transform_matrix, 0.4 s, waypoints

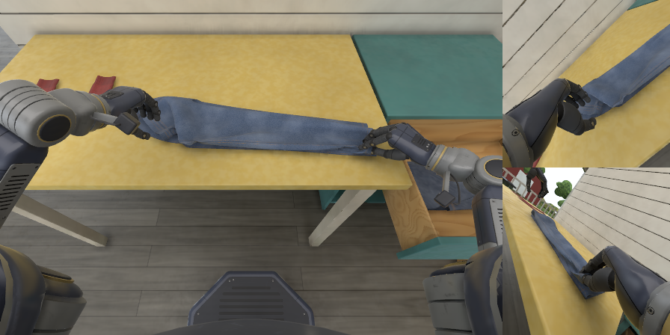R 464 -303 829, 43 48 -77, 52 57 64, 0, tips 16 46 123, 22 54 127, 5 50 126, -12 47 122, -28 49 110. L 466 235 913, 19 -6 -98, -96 22 -20, 34, tips 15 -22 124, 21 -71 126, 4 -71 125, -13 -72 121, -27 -74 109. Base. Head 0 58. Camera 101 0 1313, 53 0 -85, 0 -100 0
right matrix: -0.741 0.515 0.430 0.464 0.671 0.568 0.476 -0.303 0.001 0.641 -0.767 0.829; gripper: 0.000; thumb: 0.016 0.046 0.123; index: 0.022 0.054 0.127; middle: 0.005 0.050 0.126; ring: -0.012 0.047 0.122; little: -0.028 0.049 0.110
left matrix: -0.225 -0.956 0.191 0.466 -0.974 0.217 -0.059 0.235 0.015 -0.199 -0.980 0.913; gripper: 0.034; thumb: 0.015 -0.022 0.124; index: 0.021 -0.071 0.126; middle: 0.004 -0.071 0.125; ring: -0.013 -0.072 0.121; little: -0.027 -0.074 0.109
base: 0.000 0.000 0.000
head: 0.000 1.012

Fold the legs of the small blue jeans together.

right matrix: -0.741 0.515 0.430 0.464 0.671 0.568 0.475 -0.303 0.000 0.641 -0.767 0.829; thumb: 0.021 0.085 0.098; index: 0.018 0.025 0.112; middle: 0.005 0.036 0.118; ring: -0.012 0.048 0.122
left matrix: -0.436 -0.838 0.328 0.473 -0.900 0.403 -0.166 0.267 0.007 -0.368 -0.930 0.902; gripper: 0.032; thumb: 0.015 -0.023 0.124
head: -0.002 1.011
